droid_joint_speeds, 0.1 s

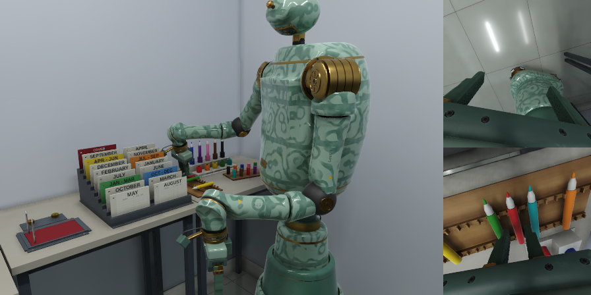R joints 15 41 -11 88 73 -127 21, 377 -485 855, -14 -26 -95, 50 -85 16, 26. L joints 2 -1 2 98 39 -119 38, 355 247 775, 0 0 -100, 0 -100 0, 110. Torso joints 413. Base. Camera 474 1032 1321, -17 -96 -23, -98 18 -1

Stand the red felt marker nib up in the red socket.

[0.02, -0.04, -0.05, -0.17, -0.18, 0.21, -0.17, 0.77, 0.00, 0.00, 0.00, 0.01, 0.00, 0.00, 0.00, 0.00, 0.000, 0.000, 0.000, 0.00]
